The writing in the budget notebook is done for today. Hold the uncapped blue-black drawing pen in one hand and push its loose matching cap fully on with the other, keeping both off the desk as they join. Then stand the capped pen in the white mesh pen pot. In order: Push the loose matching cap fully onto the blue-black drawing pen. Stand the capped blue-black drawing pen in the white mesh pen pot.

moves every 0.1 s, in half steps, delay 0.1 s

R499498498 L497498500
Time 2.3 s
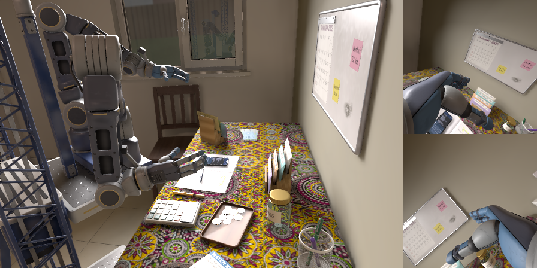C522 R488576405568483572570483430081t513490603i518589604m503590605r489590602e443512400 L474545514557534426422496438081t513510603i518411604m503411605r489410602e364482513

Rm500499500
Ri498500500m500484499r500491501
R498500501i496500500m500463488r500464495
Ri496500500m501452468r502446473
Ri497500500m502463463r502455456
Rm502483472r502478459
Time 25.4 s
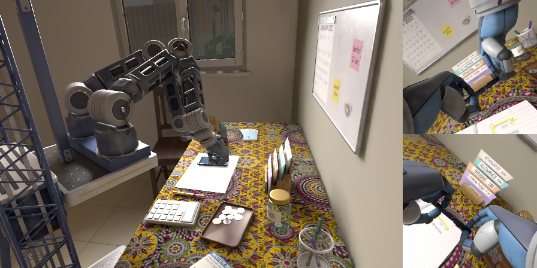C522 R509624476482595526596523486003t515525591i516545592m505537556r491535550e478524525 L513624493534587465409539509002t515474590i516457592m505463556r491465550e449524545

R498498501t500510494i502491495r500501498 Lt501491495i502509494m500499498
Rt500511494i501489494m500500498 L498498497t501490495i502511493r500499498
R500500503t501513493i500487492m500500498r500501498 Lm500500498r500499498
R498500504t502511494i502489493 L498498494
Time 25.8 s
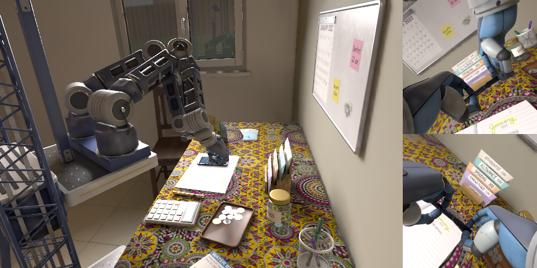C522 R509624476482595527596523486002t514526591i516545592m505537555r491536548e478523525 L513624493534587465409539510001t515474590i516457592m505462554r491464548e449524545

R498498504i502489494 L498498494m500500499e500502500
R499498506 L497498492t501489495e499506506
R501498507t502514492i503487492 L495498491t502487494i503513491e501506504
R501498507t502516490i503485490 L497498490t502485492i503515489e501504502
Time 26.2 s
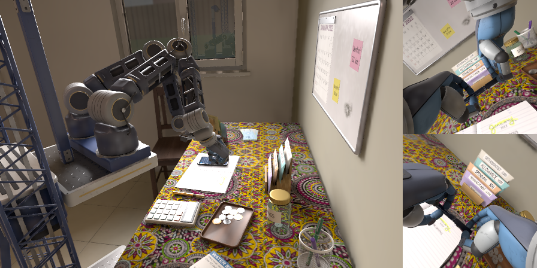C522 R510624477482595526596523485002t514526591i516545592m505537553r491536547e477523525 L513624492534587466409540509001t514473590i516457592m505462553r491464547e449524545

R501498507t503518488i504483488 L497498487t503483490i504517487e501504502
R499498508t504520487i504481486 L496498485t504481489i505518485e501508504
R499498508t505522485i505480484 L495498487t504479487i505520483e501508507
R499500508500498500500m500501499 Le501510507
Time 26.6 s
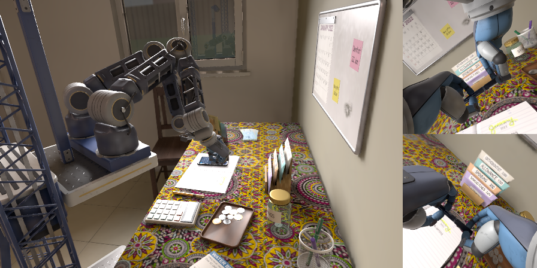C522 R510624477482595526596523485002t513526591i516545592m505537553r491536547e476523526 L513624492534587466409540509001t513473590i516457592m505462553r491464547e448525547

R500500510t505522484 L495500484e501510507
Le502514506
R500498510 L495498484
hold
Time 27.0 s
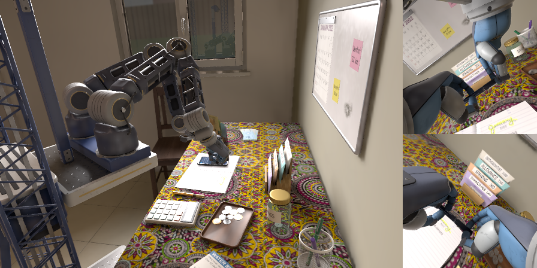C522 R510624478482595526596523485002t513527591i516545592m505538552r491536547e476523526 L513624492535587466409540509000t512472590i516456592m505462553r491464547e448527549

hold
R499498506 L496498488
R498498501t505520485i505481486 L497498492t506482489i505519484
R498500497t505519486i504482487 L498498497i505518485
R498500494i504483488 L498500501t505483490i504517486
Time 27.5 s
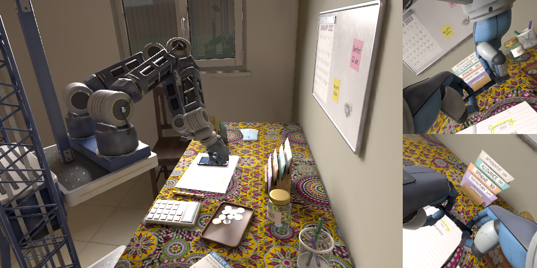C522 R510624477482595526596523486002t513527592i516545592m505538552r491536547e476523526 L513624492534587465409539509000t513472590i516456592m505462553r491464547e448527550

R498500494t504518487 L500498503t504484491i504517487
R498498494t503516489i503485491 L498498504t504486492i504515489m500500499
Rt502517488i503485490 Lt503490495i503511492r500500499
hold
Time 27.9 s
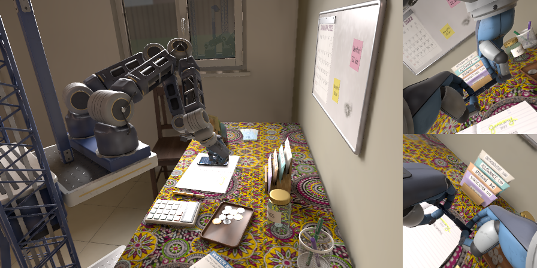C522 R510624477481595526596523486002t515526592i516544592m505538552r491536547e477524525 L513624492534587465409539510001t515473590i516457592m505462553r491464547e447527550

Lt502488494i503513491
Lt502486493i503514490
Lt502485492i503515489
Lt503484491i504515488
Rt502516489i503487492 Lt502488493i503512491
R499498498t501515490i502488493 L498498501t501496498i501504497
Rt501513490i502490494 L499498498t500501500i500499500
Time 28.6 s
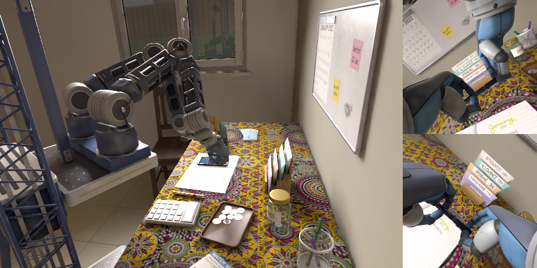C522 R510624477481595526596523486002t516526592i516544592m505538552r491536547e477523525 L513624492534587465409539510001t515473590i516457592m506462552r491464546e448527550

Rt501512491i502491495 Lt500504500i500497500
R497498500t501512492 Lt500506501i499495500
Rt501508494i501494498 Lt499514500i498481499m500501504r500501504
Rt500505496i501496498 L497496502t499508500i498482499m500500506r500503505
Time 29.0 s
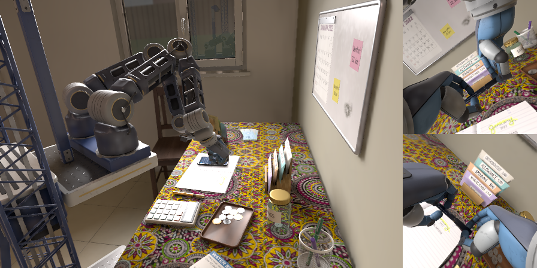C522 R509624477481595526596523486002t515526592i516544592m505538552r491536547e477523525 L513624492534587465409539509006t515477591i516454592m505462552r491464546e448527550

Rm500499501 L493486508t499502499i499488499m500499506r500502506
R499498498500502500500 L491474517i499498499m500500505r500501505
R503498495506508501500t500505497r500499501 L490464533m500501504r500500504
R507496489510516500500 L493460546m500501504r500500503e463470537
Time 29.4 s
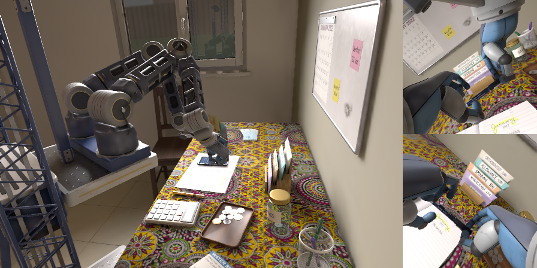C522 R509624477482595526596523485003t515526591i516544592m506538553r491536547e477523525 L512621494534587465409540509020t514483590i514438591m505462559r491466552e446524552

R510492487514522502500 L499460551e461474538
R512492483517528502500 L502466552e464480536
R514492482518532501500 L503472546e469486532
R514492482520532502500m500500501 L502478539e474490525
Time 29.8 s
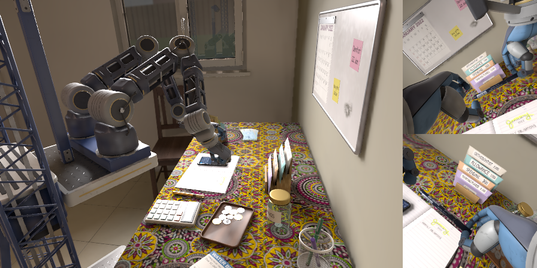C522 R512623474485591538593526473003t515526591i516544592m506537553r491535548e481521520 L512613505534587465409539509018t514482590i514439591m505463562r491466555e438518559

R515490481521532501500 L501482530e479494519
R514490479521534501500 L502486522e484496515
R514492479521534501500m500500501 L501492512e492500509
R516492478520532502500 Le498500504
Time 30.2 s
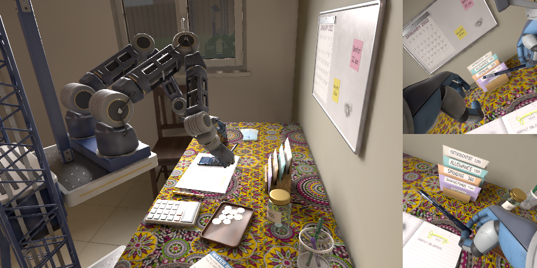C522 R516622471496584554583533455003t515526591i516544592m505537554r491535548e486518511 L513610512534587465409539510018t514482590i514439591m505463562r491466555e433517563

R517490479521532501500
R517490479521532501500
R516492478521532501500
R516490478521532501500
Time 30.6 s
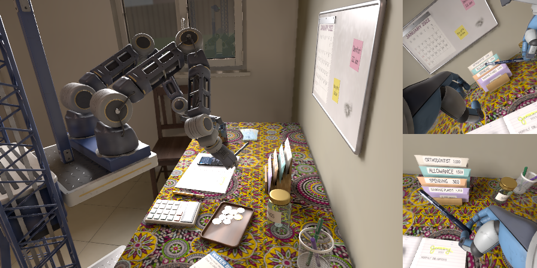C522 R520620467510575566570542442003t515526591i516544592m505537555r491535548e490515503 L513610512534587465409539509018t514482590i514439591m505463562r491466555e433517564

R516490478522532503500
R514490476522532503500
R516490475523532500500 L497498500
R516490475523530500500
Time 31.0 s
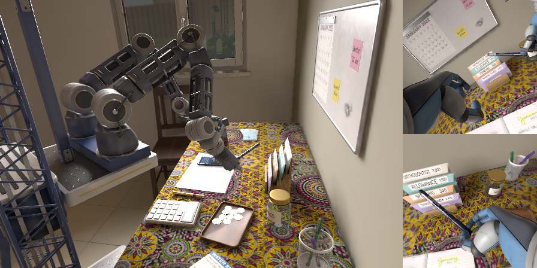C522 R524618462525563573554553435003t515526591i516544592m505537555r491535548e493512494 L513610512534587465409539509018t514482590i514439591m505463562r491466555e433517564

R516490475524530502500
R516490475524530502500
R516490475524530502500
R516488475524530502500
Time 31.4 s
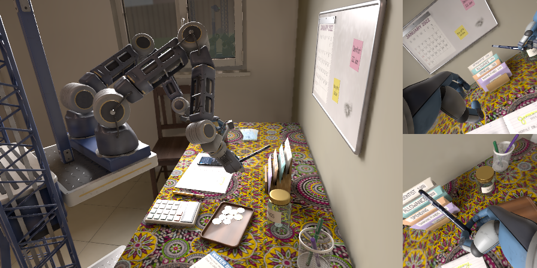C522 R529616457542550575539565435003t515526591i516544592m505537555r491535548e495511485 L513610512534587465409539509018t514482590i514439591m505463562r491466555e433517564

R515488473524530502500
R513490472526530500500
R515490471526530500500
R516488472526530500500
